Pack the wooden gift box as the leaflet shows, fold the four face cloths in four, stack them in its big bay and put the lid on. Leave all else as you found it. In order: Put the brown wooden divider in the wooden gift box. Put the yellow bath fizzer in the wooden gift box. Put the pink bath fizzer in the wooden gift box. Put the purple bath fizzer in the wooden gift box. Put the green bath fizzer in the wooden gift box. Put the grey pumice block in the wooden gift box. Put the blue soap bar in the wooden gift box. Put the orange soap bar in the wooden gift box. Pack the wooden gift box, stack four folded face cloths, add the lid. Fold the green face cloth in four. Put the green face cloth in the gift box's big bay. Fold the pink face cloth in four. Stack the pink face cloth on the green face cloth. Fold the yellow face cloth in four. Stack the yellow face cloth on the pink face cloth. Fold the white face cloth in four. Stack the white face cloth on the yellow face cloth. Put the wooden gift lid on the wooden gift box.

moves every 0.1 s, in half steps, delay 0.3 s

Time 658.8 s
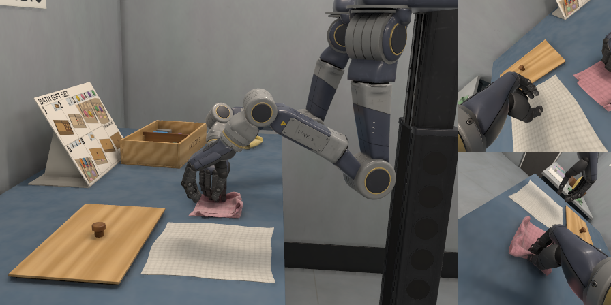C515 R498616557504600493491493401000t515536625i522549625m503552626r487547621l473549609e564579619 L490595503500600505600500492024t515473624i521434625m504433625r488434622l473431609e582583505

R501480496t505538481
R501486496
R502492499
R502498500
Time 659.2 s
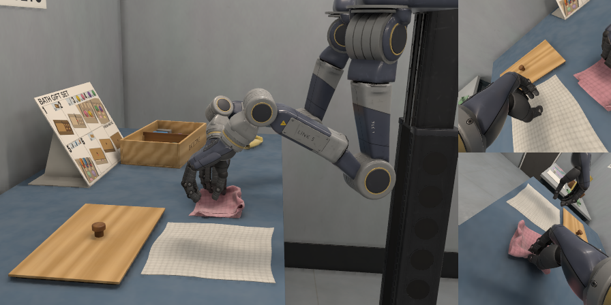C515 R498611557503600493491493401000t515536625i522549625m503552626r487547621l473549609e562578619 L490595503500600505600500492024t515473624i521434625m504433625r488434622l473431609e582583505

hold
hold
hold
R501494496
R502488492
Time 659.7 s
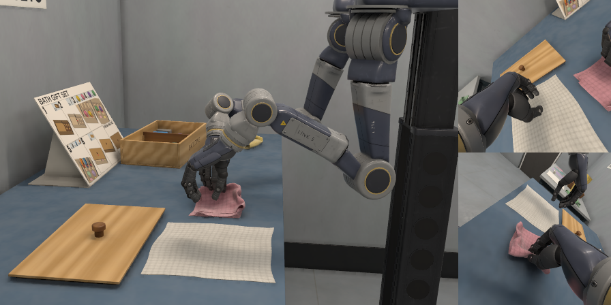C515 R498609556503600493491493401000t515536625i522549625m503552626r487547621l473549609e561578619 L490595503500600505600500492024t515473624i521434625m504433625r488434622l473431609e582583505

R501480490
R499474487500498502500
R498472485498500501500
R500474485498500501500
R500472485
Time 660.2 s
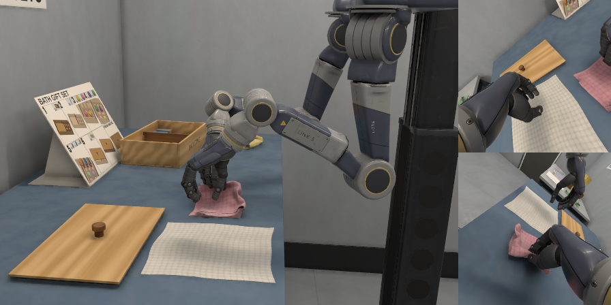C515 R498606555503600493491493401000t515536625i522549625m503552626r487547621l473549609e560578619 L490595503500600505600500492024t515473624i521434625m504433625r488434622l473431609e582583505

R499468487499502504500
R498466493
R498462500498502501500
R500460502498504501500
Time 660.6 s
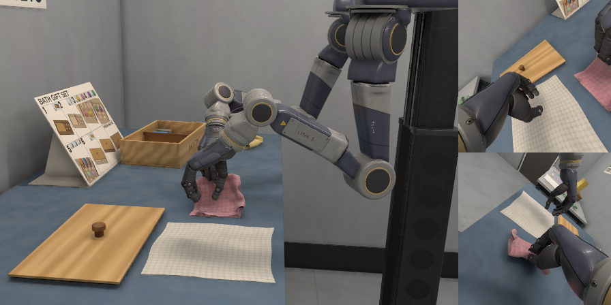C515 R497600551502600491492492401000t515536625i522549625m503552626r487547621l473549609e557576618 L490595503500600505600500492024t515473624i521434625m504433625r488434622l473431609e582583505

R500462502499504504500
R497462505
R493460511500504502500
R490460516
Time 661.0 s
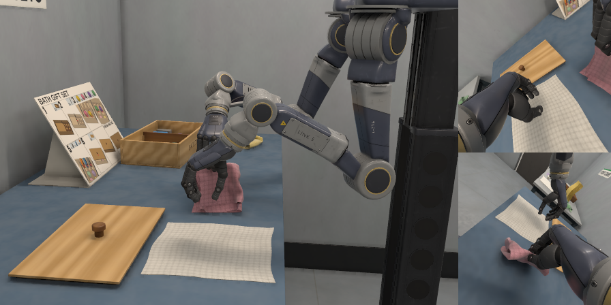C515 R496591551500599490489490401000t515536625i522549625m503552626r487547621l473549609e554575618 L490595503500600505600500492024t515473624i521434625m504433625r488434622l473431609e582583505

R488460522500504500500e476486514
R485462525500504500500
R487462526500504500500
R488460524500504500500
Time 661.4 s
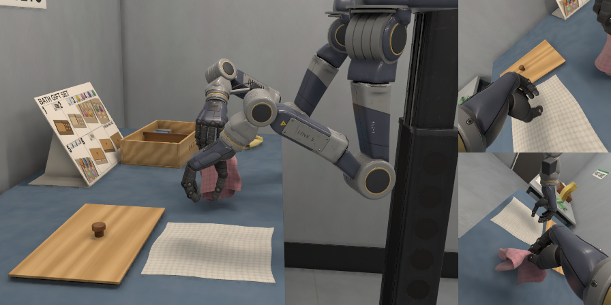C515 R494583553498599490487490401000t515536625i522549625m503552626r487547621l473549609e551573619 L490595503500600505600500492024t515473624i521434625m504433625r488434622l473431609e582583505

R488462524500504500500
R491470518500504500500
R493478513
hold
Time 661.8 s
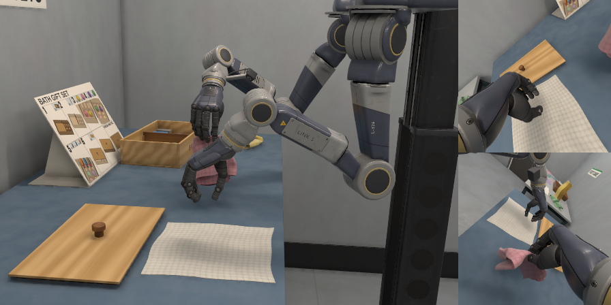C515 R491574558498599490484490402000t515536625i522549625m503552626r487547621l473549609e546570622 L490595503500600505600500492024t515473624i521434625m504433625r488434622l473431609e582583505

R501498502
hold
hold
hold
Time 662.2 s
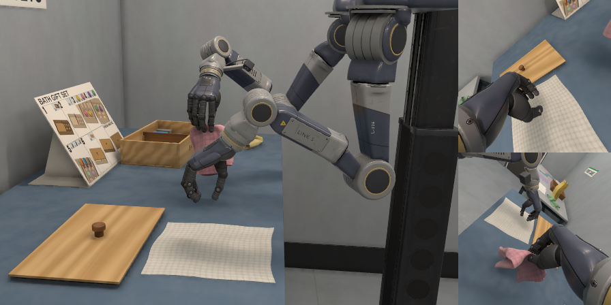C515 R489569561498599490482490402000t515536625i522549625m503552626r487547621l473549609e543568623 L490595503500600505600500492024t515473624i521434625m504433625r488434622l473431609e582583505

hold
hold
hold
hold
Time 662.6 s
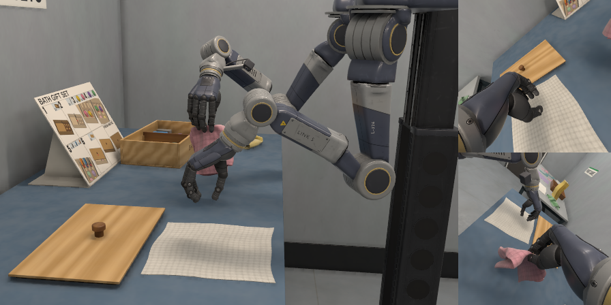C515 R489569561498599490482490402000t515536625i522549625m503552626r487547621l473549609e543568623 L490595503500600505600500492024t515473624i521434625m504433625r488434622l473431609e582583505

hold
hold
hold
hold
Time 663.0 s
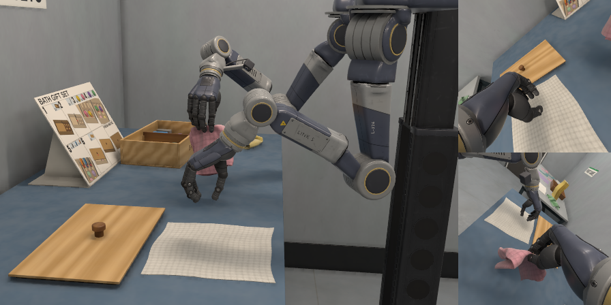C515 R489569561498599490482490402000t515536625i522549625m503552626r487547621l473549609e543568623 L490595503500600505600500492024t515473624i521434625m504433625r488434622l473431609e582583505

hold
hold
hold
hold
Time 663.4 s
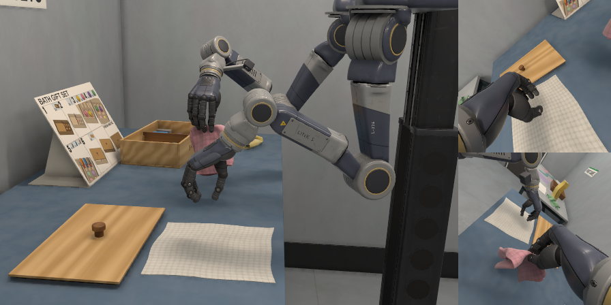C515 R489569561498599490482490402000t515536625i522549625m503552626r487547621l473549609e543568623 L490595503500600505600500492024t515473624i521434625m504433625r488434622l473431609e582583505

B503496500
B509488500
B516478499
B523469499
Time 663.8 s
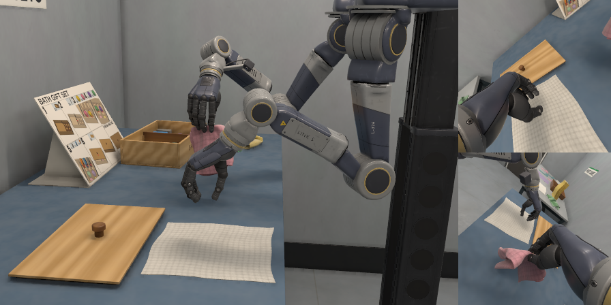C515 R489569561498599490482490402000t515536625i522549625m503552626r487547621l473549609e543568623 L490595503500600505600500492024t515473624i521434625m504433625r488434622l473431609e582583505

B529462499
B533456499
B536452499
B538450499
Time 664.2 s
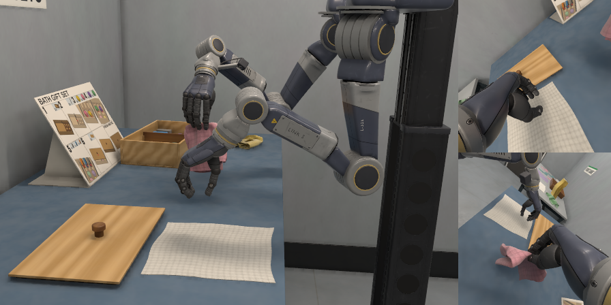C515 R484569570498599490482490402000t515536625i522549625m503552626r487547621l473549609e537568632 L485595512500600506600500491024t515473624i521434625m504433625r488434622l473431609e576583514

B538450499
B536451499
B534455499
B530461499
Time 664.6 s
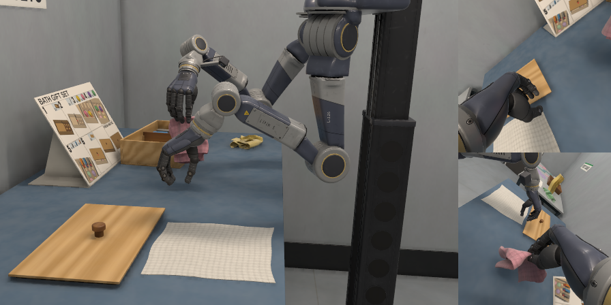C515 R470569593498599490482490402000t515536625i522549625m503552626r487547621l473549609e524568654 L470595535500600505600500491024t515473624i521434625m504433625r488434622l473431609e562583536

B524468499
B517477499
B510487500
hold
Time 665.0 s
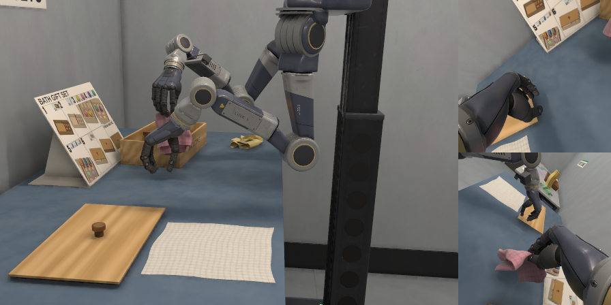C515 R456569615498599490481489402000t515536625i522549625m503552626r487547621l473549609e511568676 L457595557500600505600500491024t515473624i521434625m504433625r488434622l473431609e548583558

hold
hold
hold
hold
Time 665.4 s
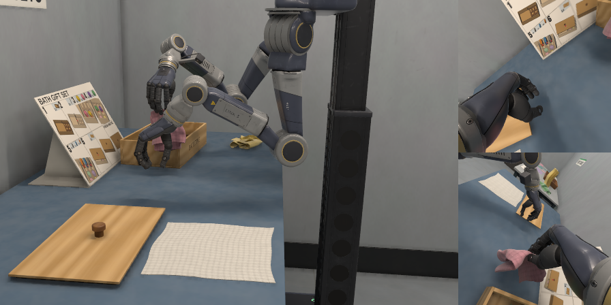C515 R452569622498599490481489402000t515536625i522549625m503552626r487547621l473549609e506568683 L452595564500600505600500491024t515473624i521434625m504433625r488434622l473431609e544583565

hold
hold
hold
hold
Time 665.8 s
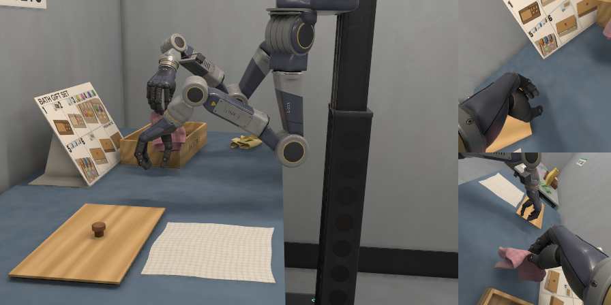C515 R452569622498599490481490402000t515536625i522549625m503552626r487547621l473549609e506568683 L452595563500600505600500491024t515473624i521434625m504433625r488434622l473431609e544583565

hold
hold
hold
hold
